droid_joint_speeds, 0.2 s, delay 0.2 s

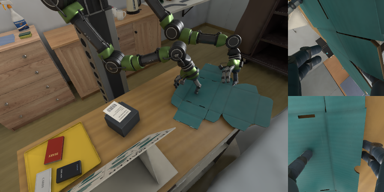R joints -30 23 88 -7 -74 -160, 586 70 850, -6 9 -99, -98 -20 4, 93, tips 0 -55 146, 12 55 146, -12 54 147. L joints 16 36 56 30 -68 -117, 749 232 863, 28 -86 -42, 47 50 -73, 56, tips 0 37 145, 12 -36 147, -12 -36 147. Torso joints 574. Base. Camera 867 -492 1430, -52 46 -72, 71 70 -8

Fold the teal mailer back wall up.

[0.08, 0.16, -0.28, 0.19, -0.07, -0.04, 0.27, 0.000, 0.000, 0.000, 0.000, 0.000, 0.000, 0.000, 0.000, 0.000, 0.02, -0.17, 0.22, 0.15, 0.19, -0.21, 0.56, 0.000, 0.001, 0.006, 0.000, 0.000, 0.000, 0.000, 0.000, 0.000, 0.000, 0.000, 0.000, 0.00]
